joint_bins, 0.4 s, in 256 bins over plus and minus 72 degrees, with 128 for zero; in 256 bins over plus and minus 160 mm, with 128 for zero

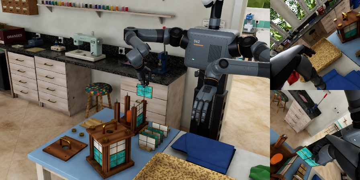R joints 54 80 -54 117 123 -108 -135, 391 -267 289, -5 18 -98, -99 -10 3, 0, tips 17 40 122, 24 54 124, 6 53 124, -13 42 57. L joints 55 65 -52 114 -130 74 -119, 540 122 282, 0 0 -100, -100 0 0, 96, tips 17 13 122, 29 -106 123, 6 -107 125, -18 -107 121. Torso joints 785. Base. Camera 1637 427 824, -79 -48 -37, -53 85 3

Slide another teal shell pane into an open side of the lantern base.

118 147 130 131 126 126 108 0 128 128 128 128 128 128 128 128 128 128 128 128 128 128 128 128 128 128 128 255 128 128 128 128 128 128 128 128 128 128 128 128 128 128 128 128
